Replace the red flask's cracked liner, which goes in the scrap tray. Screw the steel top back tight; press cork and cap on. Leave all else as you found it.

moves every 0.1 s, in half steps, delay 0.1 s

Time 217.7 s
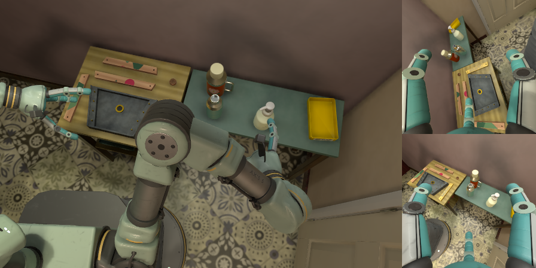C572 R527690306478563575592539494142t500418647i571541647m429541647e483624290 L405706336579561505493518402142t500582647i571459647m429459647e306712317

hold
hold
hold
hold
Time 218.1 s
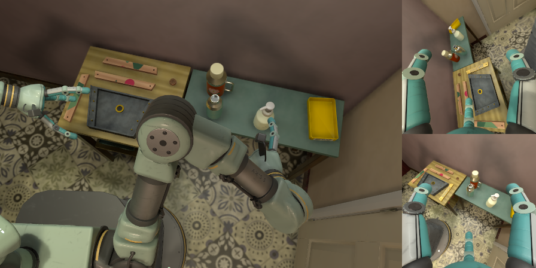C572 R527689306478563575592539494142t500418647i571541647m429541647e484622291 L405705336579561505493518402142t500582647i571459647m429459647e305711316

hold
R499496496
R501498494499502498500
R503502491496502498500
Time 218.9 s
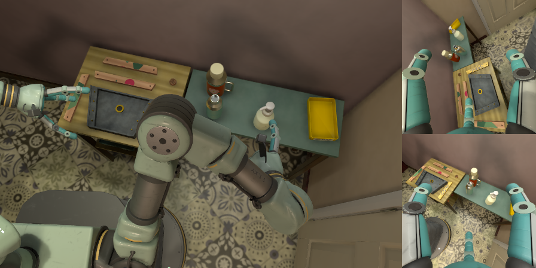C572 R528690304480565573592538491142t500418647i571541647m429541647e484623292 L405705336579561505493518402142t500582647i571459647m429459647e305711316

R515516468486510493500e503532534
R517518465481510493500e504536538
R518518462480512492500e504538538
R519518456477512491500e505542540
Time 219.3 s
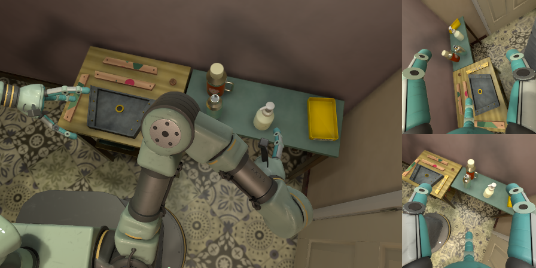C572 R531693300486571569593534484142t500418647i571541647m429541647e485627295 L405705336579561505493518402142t500582647i571459647m429459647e305711316

R520518451475514488500e506548542
R523518447472514487500e507552543
R522516442470516486500e508558545
R523512440467516486500e509564547
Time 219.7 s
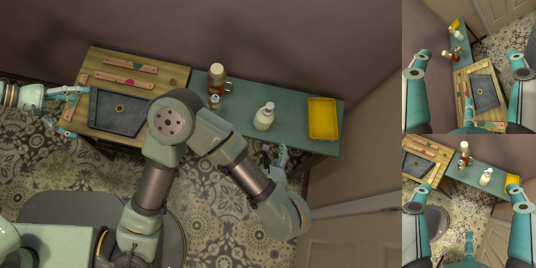C572 R535697292495581559593525473142t500418647i571541647m429541647e487633301 L405705336579561505493518402142t500582647i571459647m429459647e305711316

R520506436466516484500e507570548
R519502435464516481500e507574548
R517496434461516480500e506580546
R514490434459516477500e508586545
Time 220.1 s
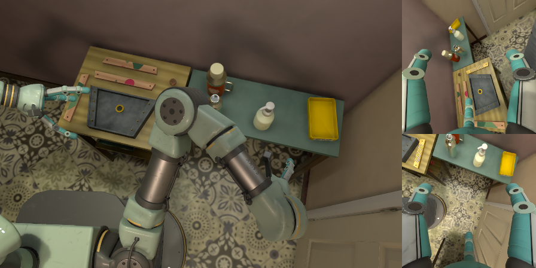C572 R539699282507590542591511461142t500418647i571541647m429541647e489644308 L405705336579561505493518402142t500582647i571459647m429459647e305711316

R511484433456516476500e507592543
R508478435455516475500e507598541
R504470440454516473500e506604539
R500464445451514472500e508608533
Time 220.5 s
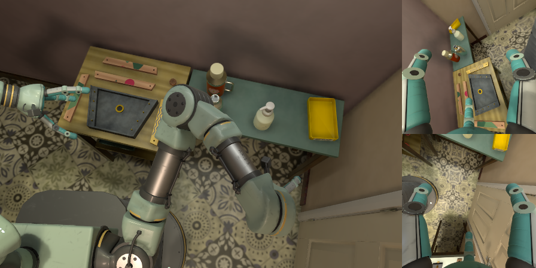C572 R542698270523596518587488453142t500418647i571541647m429541647e491657315 L405705336579561505493518402142t500582647i571459647m429459647e305711316

R494456451449514469500e507614529
R490452459446512469500e510622522
R486448468445508467500e507622517
R484446479440504467500e507628510
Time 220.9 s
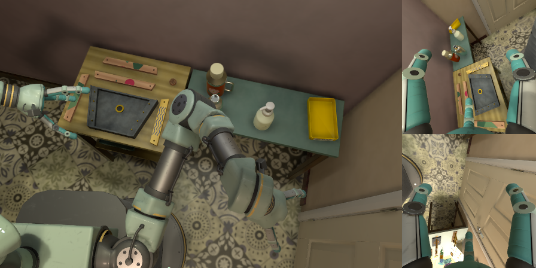C572 R542691261539591488579460453142t500418647i571541647m429541647e493675320 L405705336579561505493518402142t500582647i571459647m429459647e305711316

R486446490434496469500e507634503
R491446501425488473500
R500446514415480479500
R509448528404474489500
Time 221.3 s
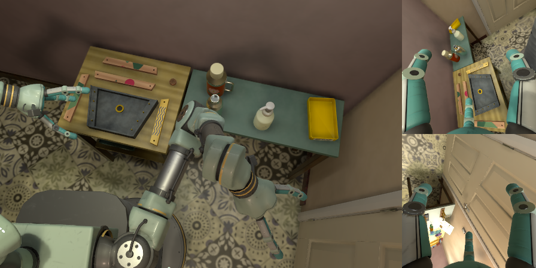C572 R540682258555572458569432474142t500418647i571541647m429541647e494696320 L405705336579561505493518402142t500582647i571459647m429459647e305711316

R515450541396470494500
R516452557389470499500e500640457
R514456572385472499500e498640446 L501498497
R509462587380476500500
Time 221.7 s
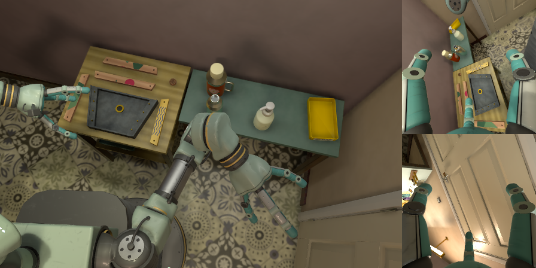C572 R543673263567537436565429527142t500418647i571541647m429541647e495718316 L405705336579561505493518402142t500582647i571459647m429459647e305711316

R495462594375484499500
R466450594365502495500e530618406
R417432588356532484500e556598389
R359424588355562468500e584572376
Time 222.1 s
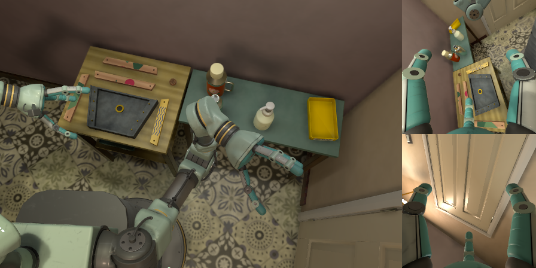C572 R541663280572480434561474575142t500418647i571541647m429541647e499744299 L405705336579561505493518402142t500582647i571459647m429459647e305711316

R310440593360586451500e601546367
R277482605375600436500e609522364
R261542616389606422500e609500364
R257608619406608411500e606480366
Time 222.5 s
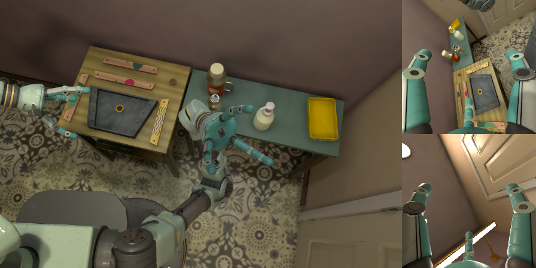C572 R515653295537424447585505552142t500418647i571541647m429541647e512750283 L405705336579561505493518402142t500582647i571459647m429459647e305711316

R267678605420604397500e601464367
R286744583435598382500e595446371
R324774560446586378500e585436385
R378738551453570392500
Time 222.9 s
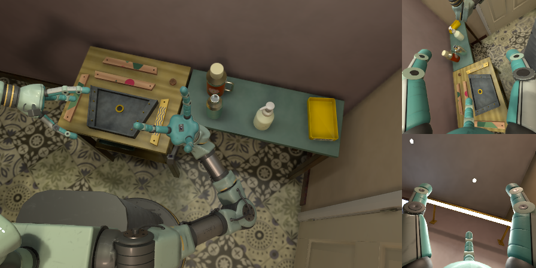C572 R474676315468406492595468500142t500418647i571541647m429541647e528746260 L405705336579561505493518402142t500582647i571459647m429459647e305711316

R431662559461554418500
R471588576465544446500
R495540587465538465500e508488495
R506520589463536476500e503498498
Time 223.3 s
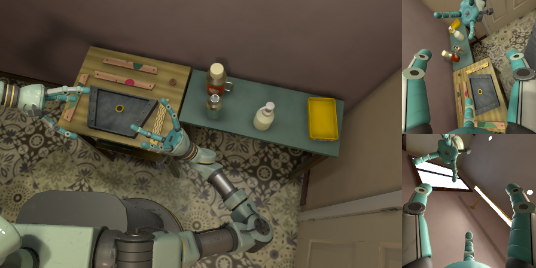C572 R457711329430438535561422485142t500418647i571541647m429541647e537738249 L405705336579561505493518402142t500582647i571459647m429459647e305711316

R514514584461532480500e502500499
R519516576460530483500
R522520570459528484500
R522526562457526485500
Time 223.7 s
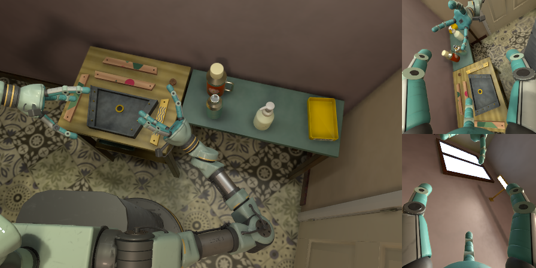C572 R460714342432454557551414492142t500418647i571541647m429541647e537738249 L405705336579561505493518402142t500582647i571459647m429459647e305711316

R523530554457522485500
R522534545458520487500
R523536535460518486500
R522538526460516486500
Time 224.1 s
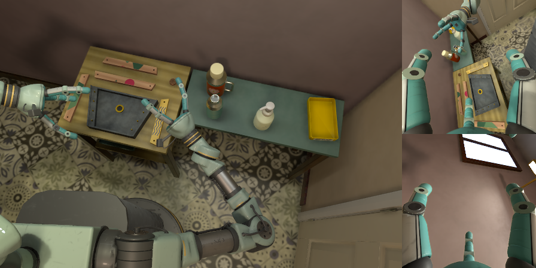C572 R464720353439478576543410509142t500418647i571541647m429541647e537738249 L405705336579561505493518402142t500582647i571459647m429459647e305711316

R521538517460514486500
R521540510460512486500e498500504
R519540504462510486500e497504502
R517540496464508485500e497504502
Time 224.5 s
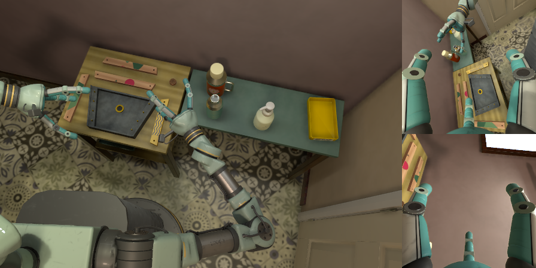C572 R468727357444498583538411524142t500418647i571541647m429541647e537737248 L405705336579561505493518402142t500582647i571459647m429459647e305711316

R515538490464508485500e498502504
R516536487467506486500e498500504
R515534483467504486500e499500506
R515532478470502486500e499500506
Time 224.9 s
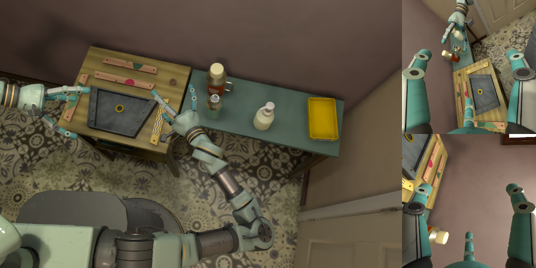C572 R471734356448520583533415541142t500418647i571541647m429541647e537738248 L405705336579561505493518402142t500582647i571459647m429459647e305711316

R512530475471502485500e499502506
R514528474471502485500e499502506
R513524472474502486500e499500506
R512522471477500487500e498500504
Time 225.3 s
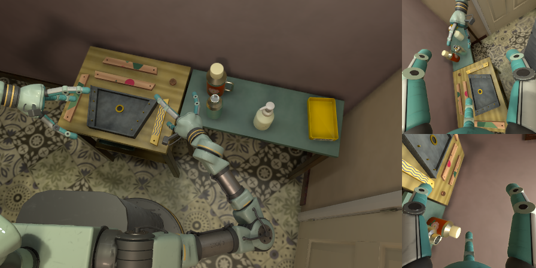C572 R474741353451538579527421555142t500418647i571541647m429541647e537738248 L405705336579561505493518402142t500582647i571459647m429459647e305711316

R512520471480500487500e498500504
R512518471480498487500e498502504
R511514473481498489500e499502506
R510512475483498489500e499500506
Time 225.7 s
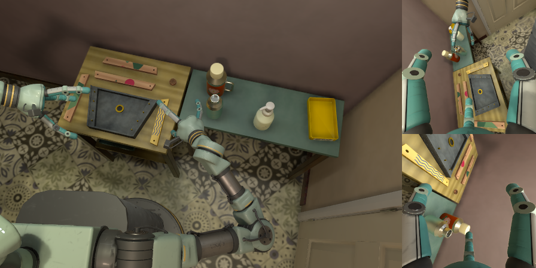C572 R476746348455553572520427566142t500418647i571541647m429541647e537738248 L405705336579561505493518402142t500582647i571459647m429459647e305711316

R510510475486498490500e499500506
R508510476486498490500e501500504
R509508477489498490500e498502504
R508506480490498492500e499500506
